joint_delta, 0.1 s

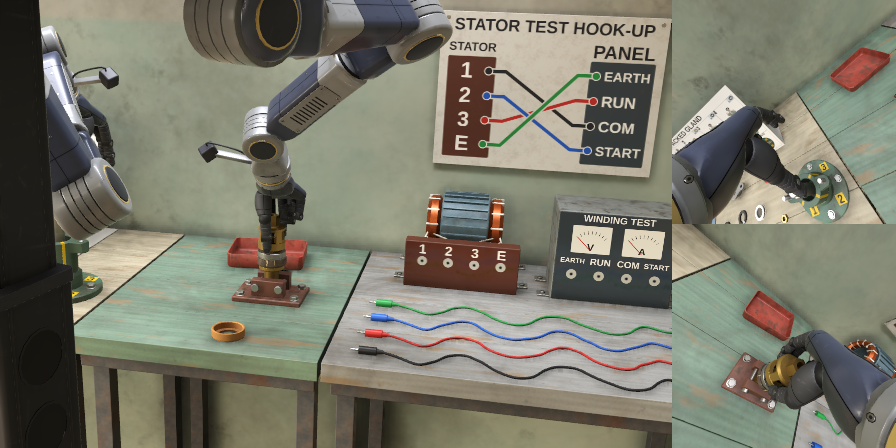R joints 15 86 -128 92 35 -47 99, 495 -26 107, -1 -1 -100, 97 25 -1, 39, tips 16 18 124, 24 73 125, 6 73 125, -10 42 56, -22 42 51. L joints -57 30 87 129 -14 -94 -32, 397 284 220, 0 0 -100, -98 -22 0, 96, tips 15 12 123, 24 -105 124, 6 -106 125, -10 -40 66, -21 -39 59. Torso joints 687. Base. Camera -718 -680 548, 88 38 -28, 41 -91 3

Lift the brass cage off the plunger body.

R523562431479508755327485t502533490i497483495m500483494r499500500l500500500 L508506491502495494496500t500500500i499500500m500500500r500500500l500500500 T497 B500500500
